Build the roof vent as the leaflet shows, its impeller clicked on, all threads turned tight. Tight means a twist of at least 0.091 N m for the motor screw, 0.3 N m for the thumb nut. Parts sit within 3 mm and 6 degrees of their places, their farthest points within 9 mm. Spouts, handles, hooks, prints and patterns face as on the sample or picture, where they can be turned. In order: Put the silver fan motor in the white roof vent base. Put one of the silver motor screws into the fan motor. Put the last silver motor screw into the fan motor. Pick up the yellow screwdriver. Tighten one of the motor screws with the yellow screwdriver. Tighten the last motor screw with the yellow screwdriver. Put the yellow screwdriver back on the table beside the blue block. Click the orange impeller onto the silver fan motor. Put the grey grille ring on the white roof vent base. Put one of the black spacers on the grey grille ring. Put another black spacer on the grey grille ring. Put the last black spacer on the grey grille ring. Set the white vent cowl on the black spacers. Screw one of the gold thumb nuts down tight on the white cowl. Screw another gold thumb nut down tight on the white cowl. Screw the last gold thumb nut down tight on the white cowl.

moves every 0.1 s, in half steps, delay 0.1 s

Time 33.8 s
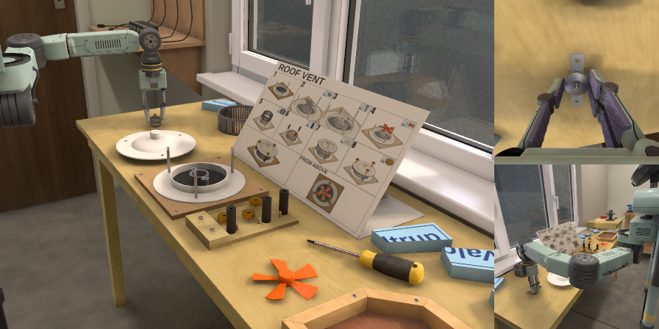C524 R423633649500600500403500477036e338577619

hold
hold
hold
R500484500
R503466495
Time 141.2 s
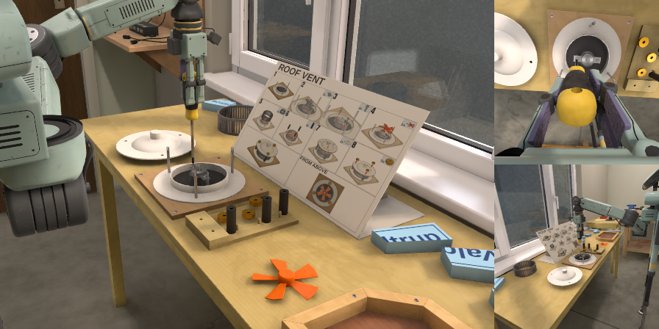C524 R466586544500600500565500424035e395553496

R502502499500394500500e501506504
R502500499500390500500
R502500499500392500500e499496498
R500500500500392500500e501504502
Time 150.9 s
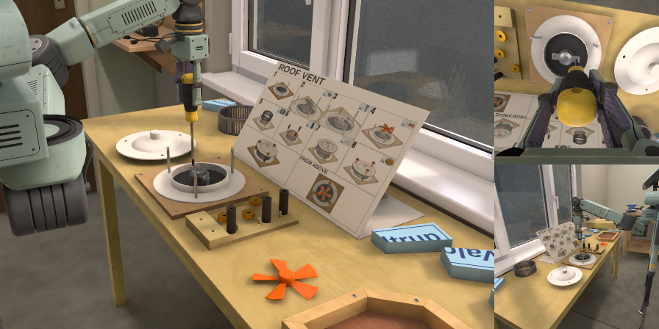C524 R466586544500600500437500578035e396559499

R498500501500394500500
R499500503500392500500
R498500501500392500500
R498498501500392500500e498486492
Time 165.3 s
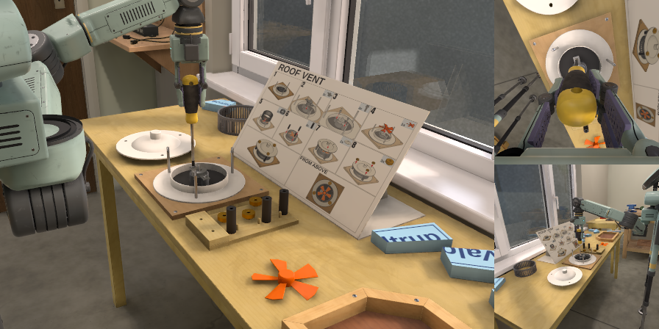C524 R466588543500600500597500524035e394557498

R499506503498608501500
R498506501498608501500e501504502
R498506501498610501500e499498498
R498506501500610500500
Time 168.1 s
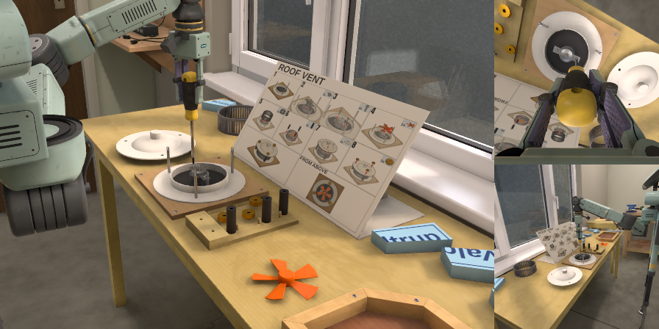C524 R466586544500600500414500550035e396558498

R498500501500406500500
R500500500500406500500
R500502500500404500500e496490493
R500502500499406498500e495498497
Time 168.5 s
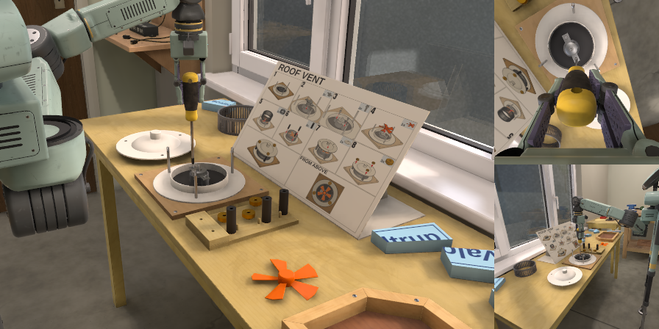C524 R466586544500600500402500482035e395554496

R497500499500404500500e495500497
R497502499500410500500e498504501
R500508500500444500500
R500514500500488500500
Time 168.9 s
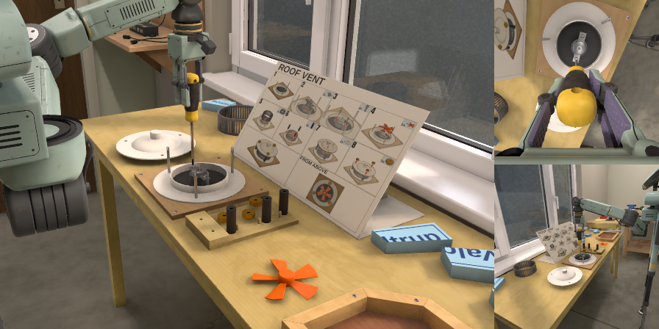C524 R466587544500600500436500423035e395554496

R500512500500536500500
R500506500500572500500
R501506502500590500500
R501506502500592500500
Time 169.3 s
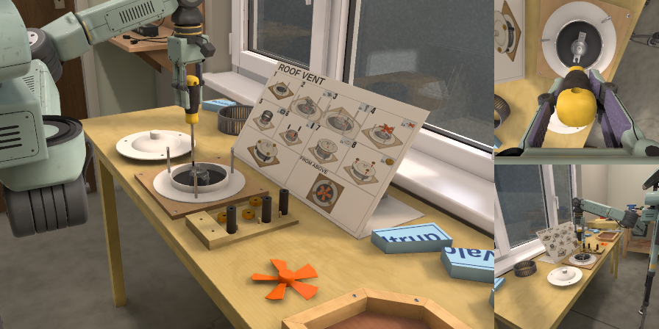C524 R466588544500600500423500437035e394556497

R503506501500594500500e501504502
R503506501501588502500e499494498
R502506499500554500500
hold
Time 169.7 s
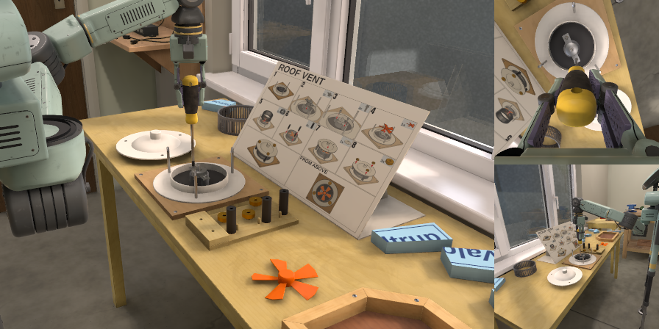C524 R466588544500600500400500490035e395557498

hold
hold
R501506502500548500500
R503506501500592500500
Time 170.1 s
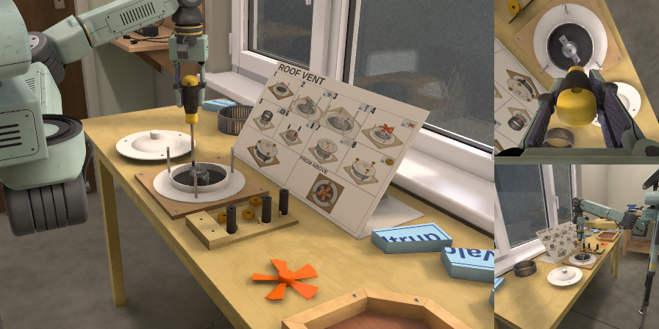C524 R466588544500600500400500506035e394558498

R502506499500608500500
R502506499500604500500e499498498
R500506500500566500500
Re496490495
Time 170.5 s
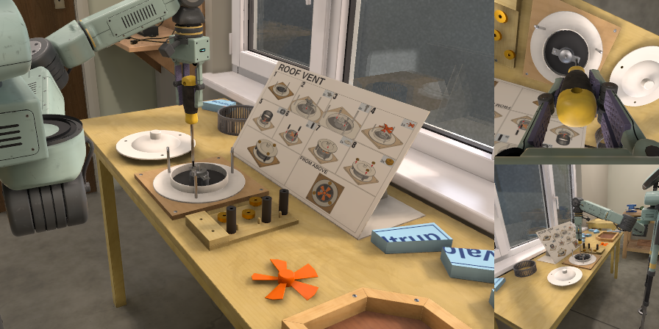C524 R466588544500600500428500570035e395560499

hold
hold
R502494499
R501484502498494501500
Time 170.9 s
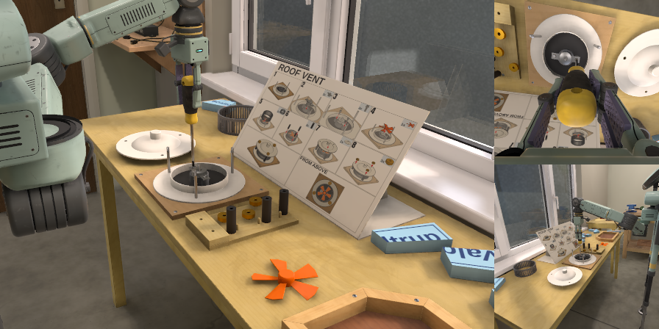C524 R466588544500600500436500577035e395558498

R500484500500460500500
R500494500500422500500
R498500501500404500500
R498500501500402500500
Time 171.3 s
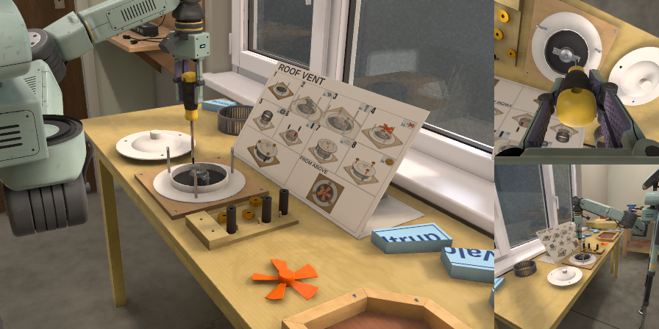C524 R466586544500600500417500555035e395556497

R498500501500402500500e498490494
R500500500500402500500e500500500
R500500500500402500500
R497500499500402500500e497498499
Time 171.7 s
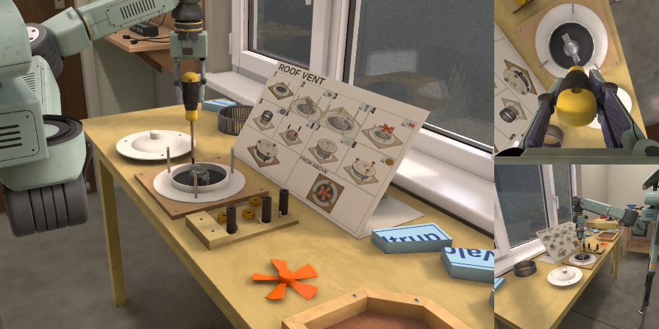C524 R466586544500600500401500484035e395553496

R497500499500400500500e499506503
R498502501500402500500e499508503
R500502500500402500500
R499500498500402500500e497498499
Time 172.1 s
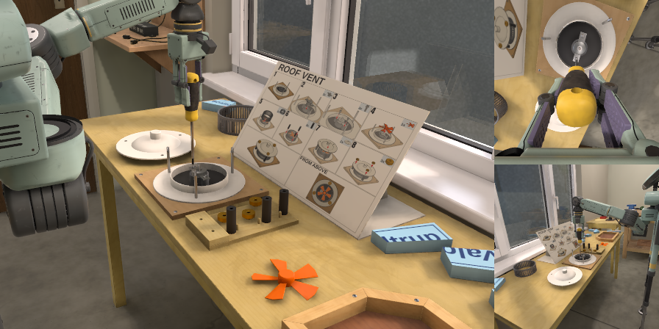C524 R466586544500600500438500421035e395554496

R499500498500400500500e499506503
R499502498500402500500
R501500497500402500500e499498498
R499498498500402500500e498504501
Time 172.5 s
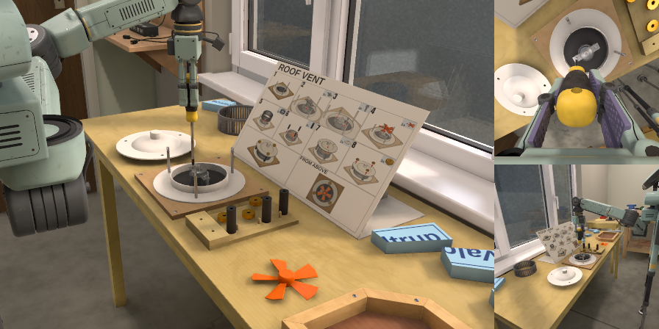C524 R466587544500600500508500400035e394553496

R500502500500400500500e499506503
R500502500500410500500
R501508497500442500500e498502501
R499514498500484500500e496506501
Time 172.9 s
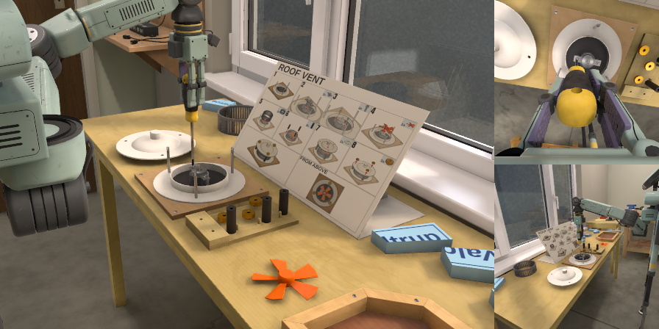C524 R466587544500600500566500425035e394553496

R500512500500534500500e498504501
R499506503500572500500e499510504
R499506503500590500500
R499506503500594500500
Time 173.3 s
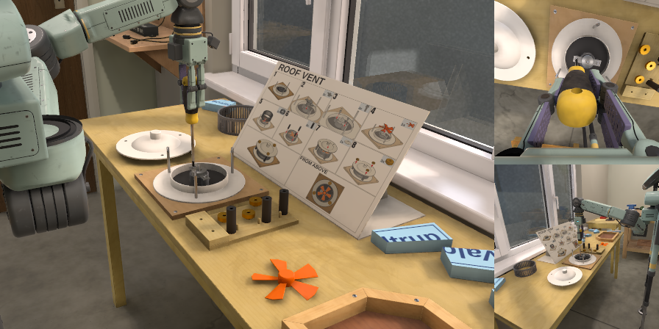C524 R466588543500600500565500424035e394554496

R501506502500592500500
R501506504500586500500
R501506502500554500500
R501506502500524500500
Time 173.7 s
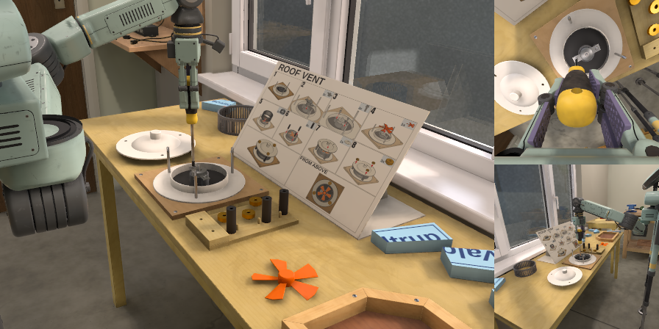C524 R466588544500600500503500400035e394559498

hold
hold
R501506502500546500500e498486494
R501506502500592500500
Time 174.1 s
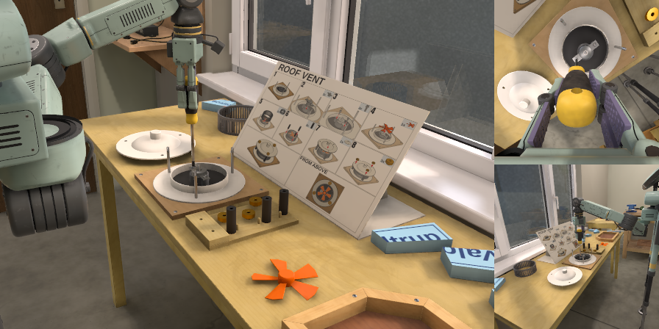C524 R466588544500600500486500401035e394559498

R501506502500610500500e501504502
R503506501500602500500e501494497
R503506501500566500500
R500506500500526500500
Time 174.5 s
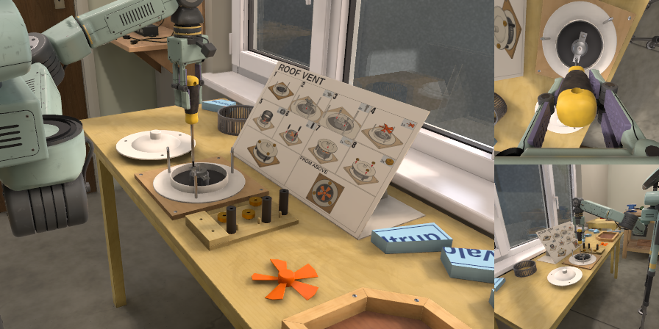C524 R466588544500600500425500434035e394557498

hold
hold
R503506501498546501500
R503506501498592501500e504510507
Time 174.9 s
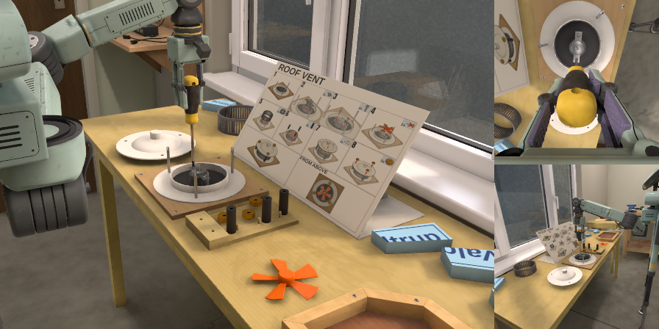C524 R466588544500600500418501442035e394557497

R503506501500612500500e500496500
R502506499500604500500
R502506499500566500500
hold
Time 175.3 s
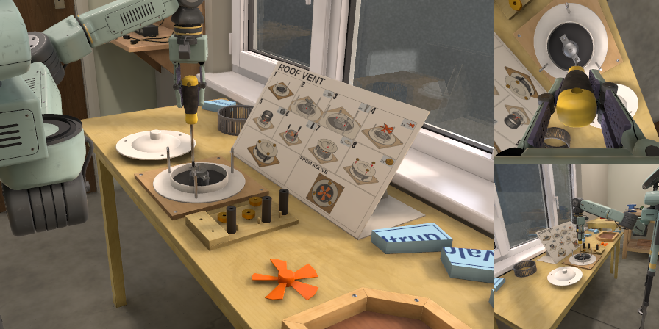C524 R466588544500600500400500502035e394558498

hold
hold
R501494502
R501484502498496501500
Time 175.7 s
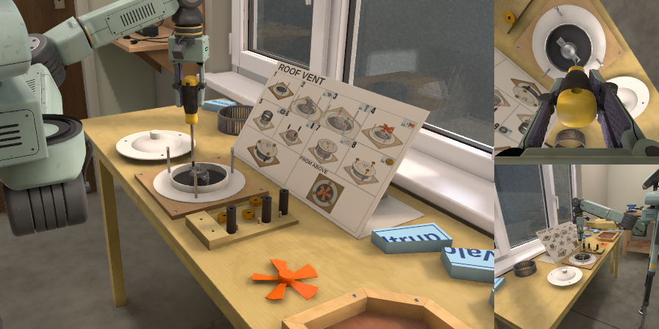C524 R466588544500600500402500520035e394559498

R500484500500462500500
R499494498500426500500
R497500499500408500500e496476487
R500502500500404500500
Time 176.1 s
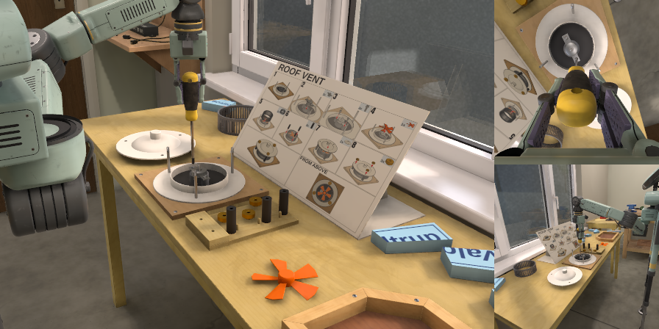C524 R466586544500600500401500484035e395556497

R500500500500404500500e498490494
R498500501500404500500e498504501
R497502499500404500500
R499502498500406500500e497500499
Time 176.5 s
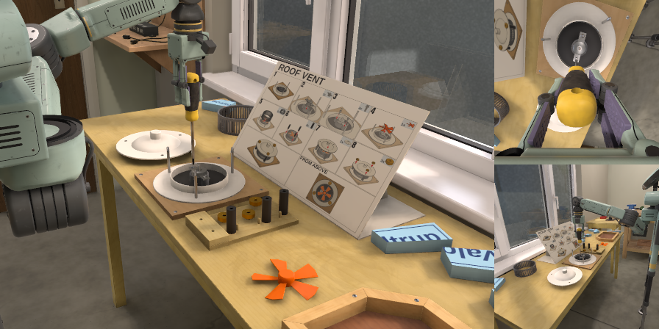C524 R466587544500600500437500423035e395553496

R499500498500406500500e499504503
R499504498500412500500
R500510500500446500500
R500514500500486500500
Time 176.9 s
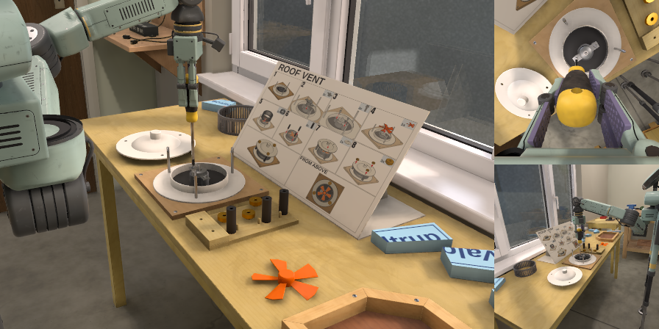C524 R466587544500600500497500400035e394553496

R500510500500536500500e496506501
R501508502500572500500e499512504
R501506502500590500500e501518508
R501506502500592500500
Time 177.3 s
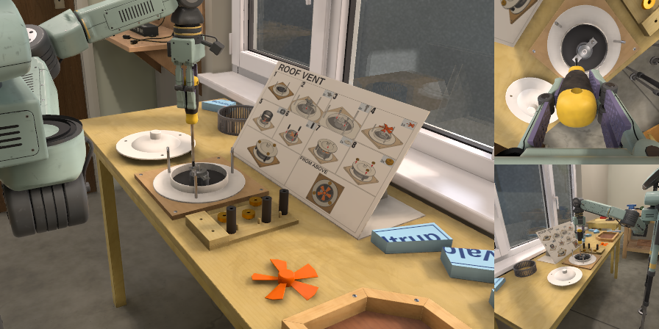C524 R466588544500600500473500404035e394554496

R501506502500594500500
R501506502498588501500
R501506502498556501500
R500506500500522500500
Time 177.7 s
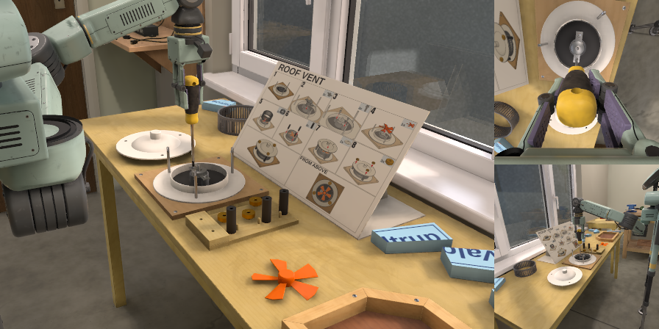C524 R466588544500600500417500444035e394558498

R500506500500508500500
hold
hold
R502488499
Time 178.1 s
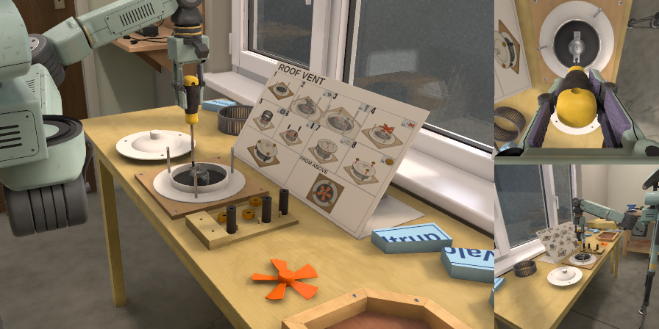C524 R466588544501600500415501447035e394559498

R506468494501502502500
R525446473501500504500
R545444450503494503500
R563462435504490505500
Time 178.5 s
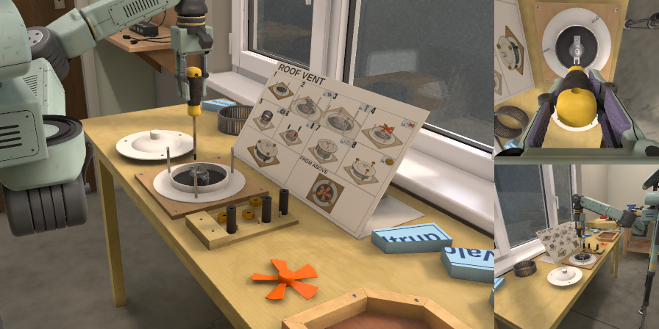C524 R469581540499600501415500447035e397555498

R570478425504488507500e543478503
R573488420504488507500
R577494418504488505500
R577498420504488505500
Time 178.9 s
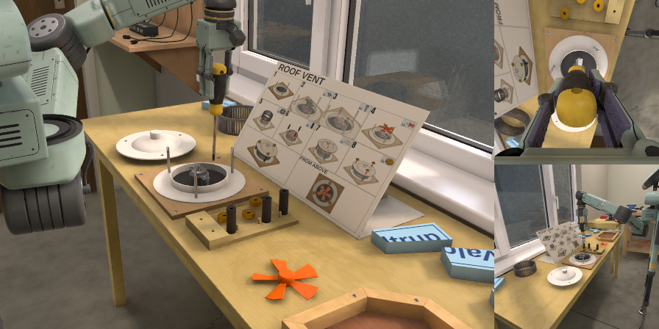C524 R485576524494600505420498440035e406549497

R575500421506488504500e563486501
R577500418506488504500e571488500
R575502421506490504500
R575502419506490504500
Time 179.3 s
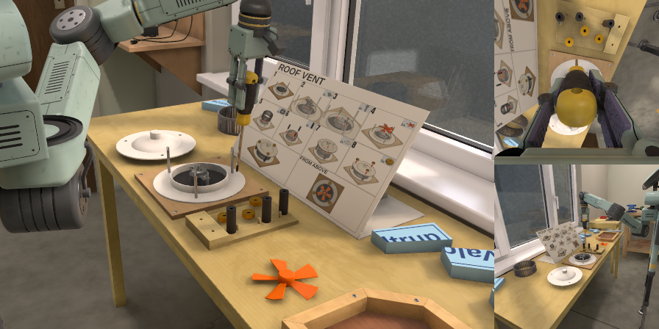C524 R501576506489599508426497432035e420545497

R575502419506488504500
R575504421506488504500
R575508421506488504500
R573514422506488504500
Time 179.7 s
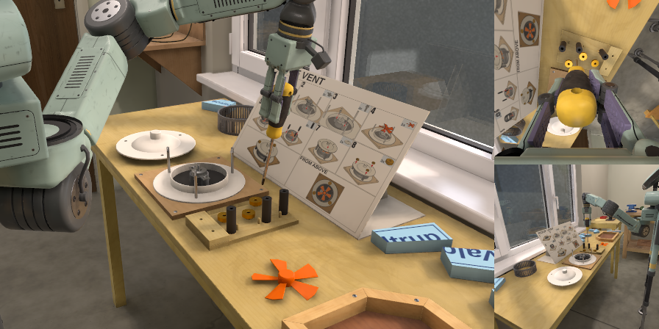C524 R518577488484598511433497426035e438540493

R575518421506490504500
R575526421507490502500
R569534427507490502500
R556552440505492503500
